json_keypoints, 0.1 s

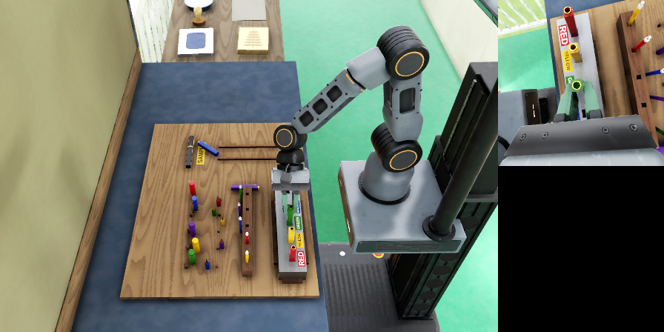R 364 162 99, 1 63 -78, 100 -1 1, 14. Base. Camera 466 934 1088, 0 -68 -73, -100 0 -1
{"arm": {"points": [362.6, 86.7, 192.8, 346.4, 162.2, 99.4, 380.8, 162.0, 99.6]}, "base": [0.0, 0.0, 0.000]}

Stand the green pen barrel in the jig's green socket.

{"arm": {"points": [363.5, 86.8, 178.8, 349.8, 162.3, 85.3, 379.3, 162.1, 85.5]}}
